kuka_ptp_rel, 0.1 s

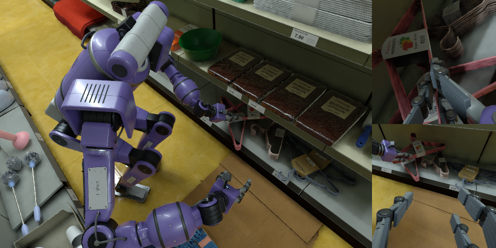R joints 41 61 -6 110 -81 53 -48, 590 -135 409, 21 80 -56, 91 -37 -18, 80. L joints 23 48 -23 108 -34 -60 -114, 529 373 226, 70 41 -58, 16 -89 -43, 4. Torso joints 9. Camera 639 -651 1340, -25 62 -74, 96 26 -11

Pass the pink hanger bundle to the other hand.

R: PTP_REL {A1 0.32, A2 -0.40, A3 -1.61, A4 0.08, A5 0.26, A6 1.08, A7 -0.15}
L: PTP_REL {A1 -3.15, A2 2.23, A3 0.14, A4 2.91, A5 -1.08, A6 1.44, A7 0.47}
L: GRIP(0.1)
